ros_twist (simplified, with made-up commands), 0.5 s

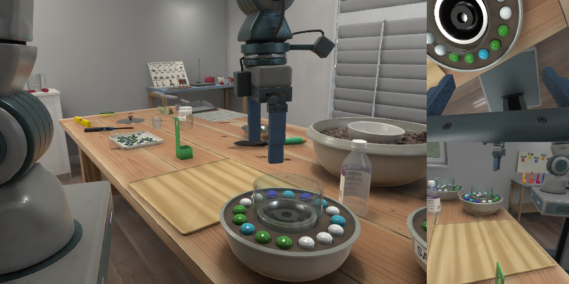R 428 1 260, 1 0 -100, -12 -99 0, 110. Camera 235 -447 398, 23 94 -27, 97 -25 -2

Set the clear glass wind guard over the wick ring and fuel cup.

twist: {linear: {x: -0.060, y: 0.000, z: 0.005}, angular: {x: 0.00, y: 0.00, z: 0.00}}
gripper: {position: 0.110}
